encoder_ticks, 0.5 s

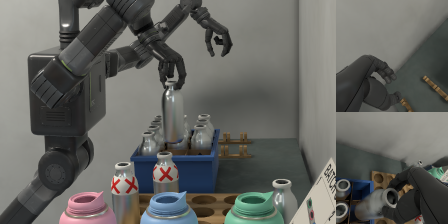R joints 136 11 -95 118 -78 99 -48, 328 -7 1110, 0 0 -100, 87 -50 0, 30, tips 15 22 124, 23 68 126, 6 67 125, -10 42 56, -22 42 51. L joints 86 75 -43 94 89 -93 3, 450 440 1154, 0 0 -100, -96 26 0, 26, tips 15 -27 124, 21 -68 126, 4 -67 125, -9 -33 67, -20 -33 62. Torso joints 272. Base. Camera 550 -1673 1384, -14 97 -21, 99 13 -5
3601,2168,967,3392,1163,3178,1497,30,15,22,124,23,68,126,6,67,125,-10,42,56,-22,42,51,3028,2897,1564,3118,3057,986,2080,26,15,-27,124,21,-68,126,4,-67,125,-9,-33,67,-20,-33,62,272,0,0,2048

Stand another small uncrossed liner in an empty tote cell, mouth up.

3587,2135,935,3429,1132,3153,1561,15,16,36,121,23,59,123,6,60,122,-11,42,56,-22,42,51,3026,2898,1564,3117,3057,987,2079,25,16,-28,124,21,-68,126,4,-66,124,-10,-33,68,-20,-34,63,273,0,0,2048
